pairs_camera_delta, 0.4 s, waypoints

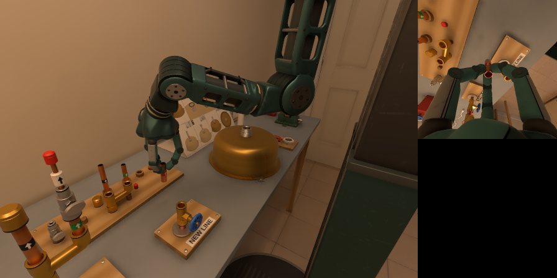R -121 70 543, -1 89 45, 78 29 -55, 9, tips 0 -12 152, 13 8 152, -10 6 152. Base. Camera 467, 1 -90 -44

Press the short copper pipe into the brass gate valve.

position x=+49 y=+20 z=-63 rotation rx=-0.3 ry=+0.2 rz=-0.4 grip=+1 thumb thumb_x=+0 thumb_y=+20 thumb_z=-12 index index_x=-26 index_y=-15 index_z=-18 middle middle_x=+25 middle_y=-14 middle_z=-19
